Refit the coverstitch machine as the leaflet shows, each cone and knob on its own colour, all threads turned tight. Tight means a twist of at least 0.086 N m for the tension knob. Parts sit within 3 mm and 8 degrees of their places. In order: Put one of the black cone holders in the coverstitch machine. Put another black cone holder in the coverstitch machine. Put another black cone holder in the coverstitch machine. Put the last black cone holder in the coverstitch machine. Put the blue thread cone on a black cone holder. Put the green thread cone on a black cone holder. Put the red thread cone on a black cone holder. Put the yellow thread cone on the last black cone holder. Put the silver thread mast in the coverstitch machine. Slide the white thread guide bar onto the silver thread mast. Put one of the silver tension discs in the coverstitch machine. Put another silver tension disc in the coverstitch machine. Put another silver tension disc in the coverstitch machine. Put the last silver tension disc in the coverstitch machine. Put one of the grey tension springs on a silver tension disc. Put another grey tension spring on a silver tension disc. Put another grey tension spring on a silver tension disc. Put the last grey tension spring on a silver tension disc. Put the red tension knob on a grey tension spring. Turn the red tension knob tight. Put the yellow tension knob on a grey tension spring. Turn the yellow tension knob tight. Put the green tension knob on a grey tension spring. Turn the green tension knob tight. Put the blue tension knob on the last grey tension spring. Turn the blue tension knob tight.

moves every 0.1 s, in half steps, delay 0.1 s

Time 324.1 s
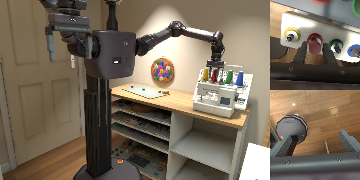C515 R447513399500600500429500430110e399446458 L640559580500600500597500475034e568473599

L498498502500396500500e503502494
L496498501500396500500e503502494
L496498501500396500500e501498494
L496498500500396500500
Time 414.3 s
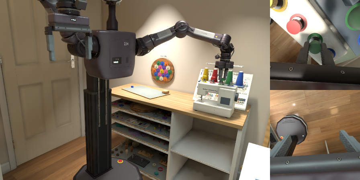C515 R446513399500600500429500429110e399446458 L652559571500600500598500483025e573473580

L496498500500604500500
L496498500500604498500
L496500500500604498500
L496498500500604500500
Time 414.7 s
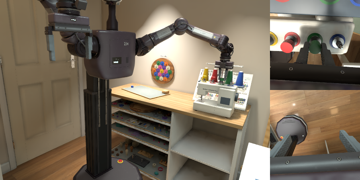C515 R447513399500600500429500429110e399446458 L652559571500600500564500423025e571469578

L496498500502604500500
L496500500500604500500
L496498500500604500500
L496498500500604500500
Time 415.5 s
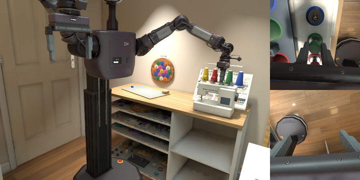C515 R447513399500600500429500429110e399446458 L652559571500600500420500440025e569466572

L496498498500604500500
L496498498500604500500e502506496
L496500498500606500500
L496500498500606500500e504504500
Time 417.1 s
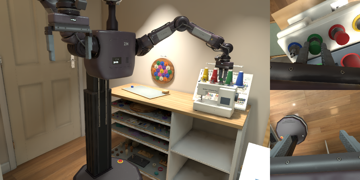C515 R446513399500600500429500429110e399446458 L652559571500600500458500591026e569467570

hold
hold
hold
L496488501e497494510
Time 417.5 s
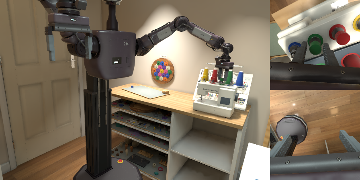C515 R447513399500600500429500430110e399446458 L652559570500600500458500591037e569467570

L494468503498498500500e490484515
L485446508498490500500e482472518
L473430519500478500500e473462525
L465430522502470500500e468460530
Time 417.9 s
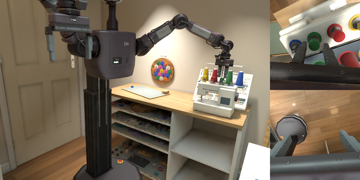C515 R447513399500600500429500430110e398446458 L650551572500600499453501588037e565460575

L459444525502466500500e470466529
L456460527500464500500e470472527
L458472529500464500500e472476527
L460484529502464500500e476482527
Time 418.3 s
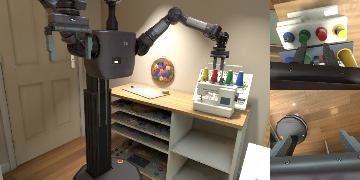C515 R446513399500600500429500429110e399446458 L641540577500600499431501573037e557452583

L458496527500464502500e480486528
L458510527500462502500
L458522527500462500500
L458532527500464500500e490508549
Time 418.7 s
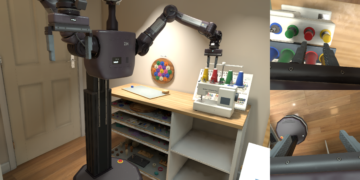C515 R446513399500600500429500430110e399446458 L632541584500600500412500547037e552450591

L461536525500466500500e493514554
L467534522500472500500e497514544
L476526517500480500500e498514530
L485514508502488500500e502512516
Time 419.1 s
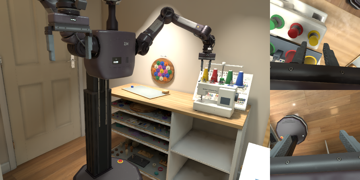C515 R446513399500600500429500429110e399446458 L625549589500600499404501527037e550453601

L492504503e503506504
L496498500500500500500
hold
hold
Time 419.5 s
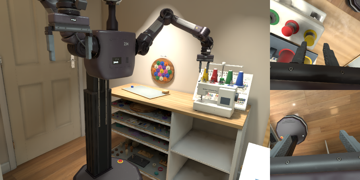C515 R447513399500600500429500430110e399446458 L624549589500600500403500525037e550453602

B500500502
B501500508
B501501516
B502502524
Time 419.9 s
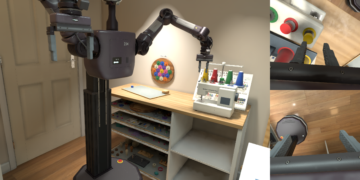C515 R450513399500600500431500428110e401446456 L623549593500600500403500522037e549453605

B503502532
B504503540
B504503547
L498500502 B504504554
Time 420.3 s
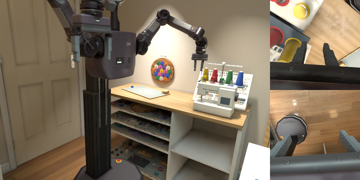C515 R470513399500600500440500420110e414446451 L618549613500600500401500511037e543453615

B505504560
B505505565
B506505569
B506505573
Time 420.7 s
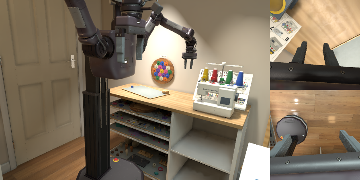C515 R506513407500600500460500408110e437446445 L602549648500600500401500488037e531453632

B506505576
B506505579
B506506580
B507506580
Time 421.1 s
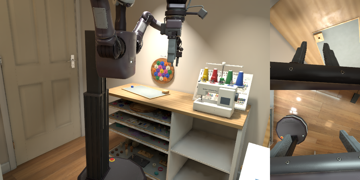C515 R543513424500600500483500401110e466446444 L576549682500600500407500464037e511453648

B507506579
B506505578
B506505576
B506505573
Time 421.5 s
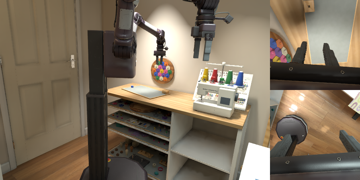C515 R573513449500600500507500400110e494446450 L544549707500600500418500443037e488453659

B506505570
B505504565
B505504560
B504504554
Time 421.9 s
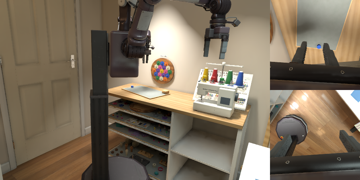C515 R591513472500600500525500403110e516446460 L517550721500600500430500429037e468453664

B504503547
B503502539
B503502532
B502502525
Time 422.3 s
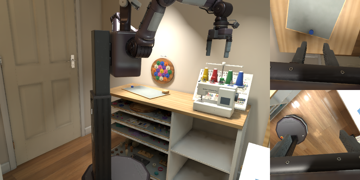C515 R601513489500600500537500407110e528446469 L496549727500600500439500421037e454453664

B502501517
B501501508
hold
hold
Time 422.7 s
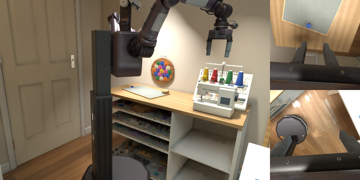C515 R604513495500600500540500408110e531446471 L491550729500600500442500419037e451453664

hold
hold
hold
L498502500500498500500
L498514500500488500500
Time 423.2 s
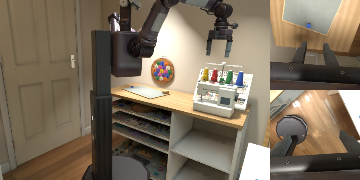C515 R603513494500600500540500408110e531446471 L491549729500600500442500419037e451453665

L500530502500478500500
L500542504500470500500
L499548506500466500500
L499550508500464500500
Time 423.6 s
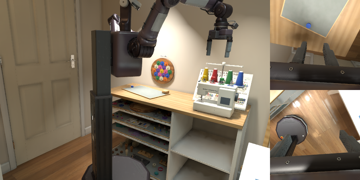C515 R603513494500600500540500408110e531446471 L491557730500600500458500409037e451459669

L501550506500464500500
L500550504502464500500
L499550506502464498500
L499550506500464498500
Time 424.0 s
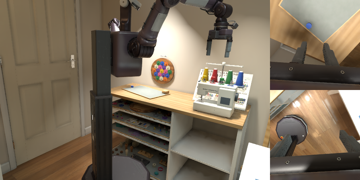C515 R603513494500600500540500408110e531446471 L491569731500600500485500401037e450467675

L501550506500464500500
L501550506500464500500
L501550504500466500500
L499550506502466500500
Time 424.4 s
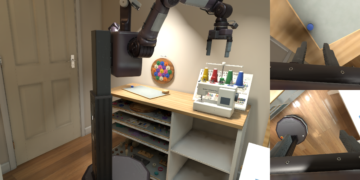C515 R603513494500600500540500408110e531446471 L492582733500600499516499401037e451476680

L499550506502464498500
L501548504500464498500
L501548506500464500500
L501550506502464500500
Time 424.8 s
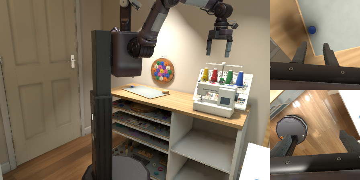C515 R603513494500600500540500408110e531446471 L492592735500600499540499408037e452484683

L501550504502464500500
L501548504500464500500
L499546506500466498500
L500538504502474498500
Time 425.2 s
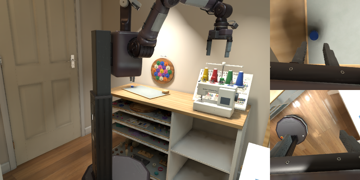C515 R603513494500600500540500408110e531446471 L493605737500600500566500425037e456492686

L500524502502482500500
L500510500500490500500
hold
hold
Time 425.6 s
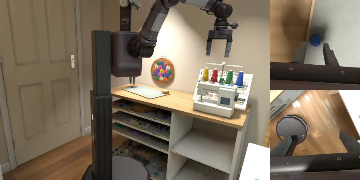C515 R603513494500600500540500408110e531446471 L493609738500600500573500431037e458494686

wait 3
L500496498
hold
hold
L498496498
hold
hold
L498512498
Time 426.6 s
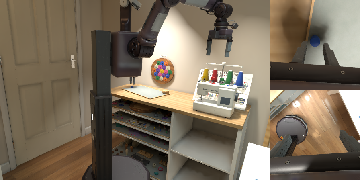C515 R603513494500600500540500408110e531446471 L493609738500600500572500431037e458494686

L498526498
L498530498
L498528498
L500520498
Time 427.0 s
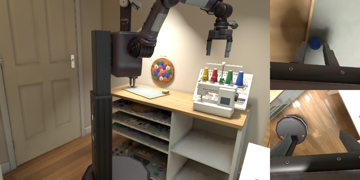C515 R603513494500600500540500408110e531446471 L493615738500600500572500431037e461497687

L498510498
L498504498
L498500498
hold
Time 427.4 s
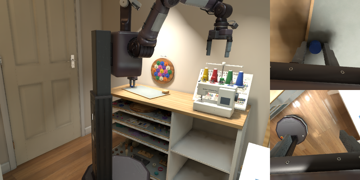C515 R603513494500600500540500408110e531446471 L493617738500600500572500431037e462498687

hold
L500496496500502500497
hold
L498498498
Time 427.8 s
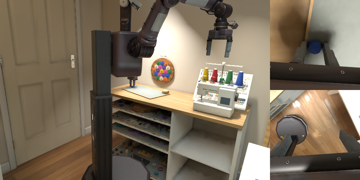C515 R603513494500600500540500408110e531446471 L493617738500600500572500430037e462498687

hold
hold
L498496498502500500497
hold
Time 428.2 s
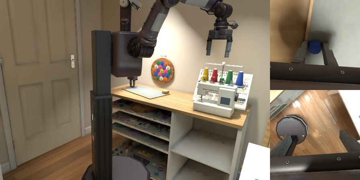C515 R603513494500600500540500408110e531446471 L493617738500600500572500430031e462498687

L498498498500500500497
hold
L500498498500500500497
hold
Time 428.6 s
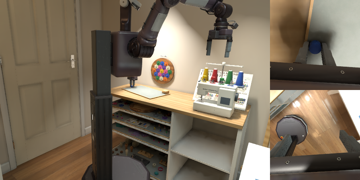C515 R603513494500600500540500408110e531446471 L493617738500600500572500430025e462498687

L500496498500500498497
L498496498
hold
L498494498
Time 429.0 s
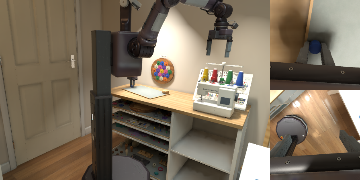C515 R603513494500600500540500408110e531446471 L493617738500600500572500430025e461498687

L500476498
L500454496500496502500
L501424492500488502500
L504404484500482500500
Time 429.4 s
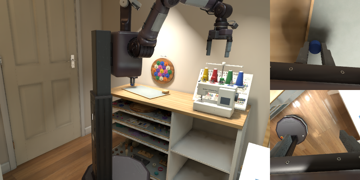C515 R604513494500600500540500408110e531446471 L494605737500600500576500435026e457493686

L509406479500472500508
L511418477500466500500
L511432477500464500508
L511444475500462502500
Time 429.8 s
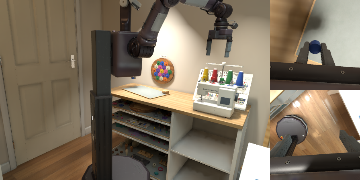C515 R603513494500600500540500408110e531446471 L497588733500600501590500456025e448488684

L511454475500462502500
L513458475500464500500
L513458475500464498500
L511458475500464500500e495482493
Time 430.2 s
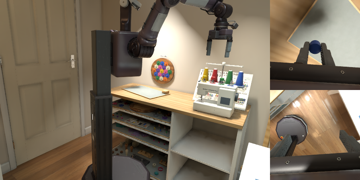C515 R603513494500600500540500408110e531446471 L500579728500600501599500484025e445487683

L511460477498464500500e507466491
L513458477500464500500e509460489
L511458475500462500500e507464489
L511458475500462500500e507466489
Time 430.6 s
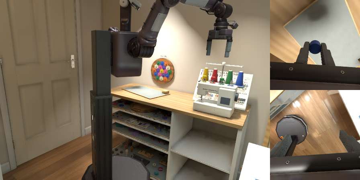C515 R604513494500600500540500408110e531446471 L502571724500600500600500509025e445479680

L511460477500464500500e507470489
L511460475498464500500e510466487
L511460477498464500500e510466485
L513458477500464500500e510466483
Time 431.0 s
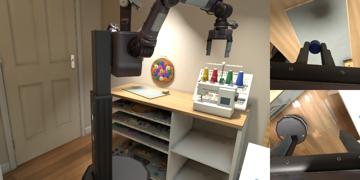C515 R603513494500600500540500408110e531446471 L505563719500600500593500536025e446472677

L513460475500462500500e510468483
L513460477500462500500e510466483
L513458477500464500500e510468483
L511460477500466500500e510468481
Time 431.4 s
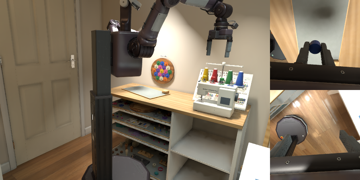C515 R603513494500600500540500408110e531446471 L509553713500600500577500564025e448465673

L508470481500472500500e508476485
L506478487500480498500e505488493
L503486492500490498500e504496499
L498494498500496500500
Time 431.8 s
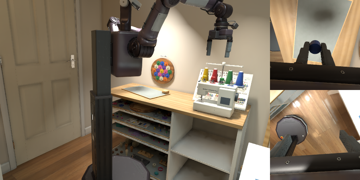C515 R603513494500600500540500408110e531446471 L510549711500600500568500573025e448461671

hold
L498500500
hold
B500500496
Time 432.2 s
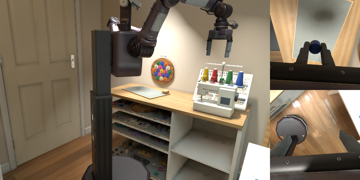C515 R603513494500600500540500408110e531446471 L511549711500600500568500574025e448461671

B500500489
B500500481
B500500474
B500500466
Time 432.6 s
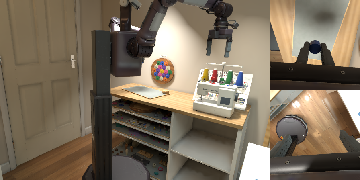C515 R599513485500600500534500406110e527446468 L521549708500600500572500569025e455461672

B500500459
B500500453
B500500447
B500500441
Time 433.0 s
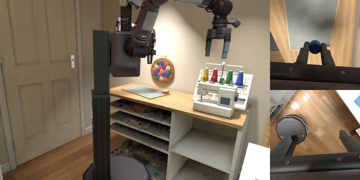C515 R589513469500600500521500402110e514446460 L541549700500600500581500559025e472461673

B500500436
B500500432
B500500428
B500500425
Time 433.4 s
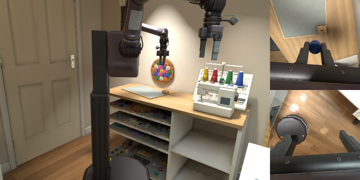C515 R569513445500600500500500400110e493446453 L570549682500600500591500541025e497461670

B499500422
B499500420
B500500419
B500500419
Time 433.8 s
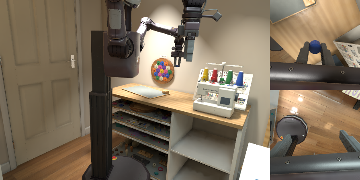C515 R534513422500600500472500404110e467446450 L601549649500600500599500514025e524461659

B500500419
B500500421
B500500423
B500500425
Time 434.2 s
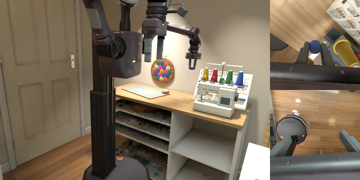C515 R501513410500600500450500413110e442446453 L620549614500600500599500489025e548461642

B500500428
B500500432
B500500437
B500500442
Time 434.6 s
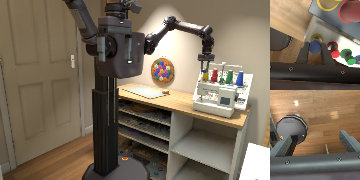C515 R470513406500600500433500426110e421446461 L629549581500600500595500469025e565461623

B499500448
B499500454
B500501461
B500501468
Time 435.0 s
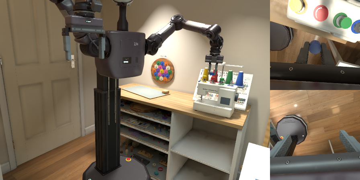C515 R451513407500600500424500435110e408446470 L631549561500600500590500457025e574461608

B500500475
B500500483
B500500490
hold
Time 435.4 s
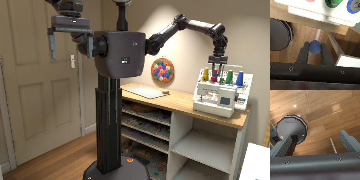C515 R443513409500600500421500439110e403446473 L632549552500600500588500452025e577461602

hold
hold
hold
hold
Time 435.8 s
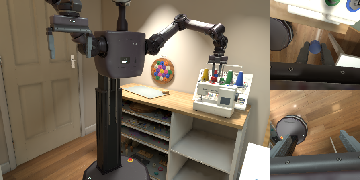C515 R443513409500600500421500439110e403446473 L632549552500600500588500452025e577461602

L511500505500490500500
L527502511500480500500
L538506517500474500500
L544508518500470500500
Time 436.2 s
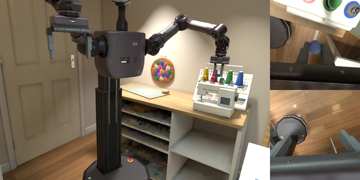C515 R443513409500600500421500439110e403446473 L637550554500600500593500464025e579463600

L546508518500466500500
L546506518500466500500
L544506516500466498500
L544506516498468498500
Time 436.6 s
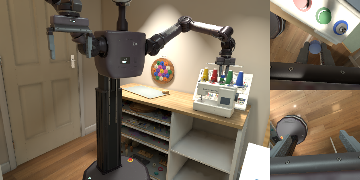C515 R443513409500600500421500439110e403446473 L649552557500600500600500493025e584466595

L544506516498468498500
L545506514500466500500
L545506512500468500500
L541506511500470498500
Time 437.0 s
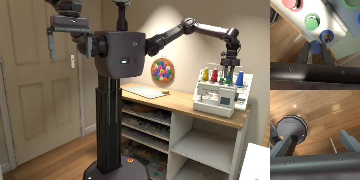C515 R443513409500600500421500439110e403446473 L659554560500600500599501515025e588470588

L531504510500476498500
L519500506500484500500
L508498503500492500500
hold
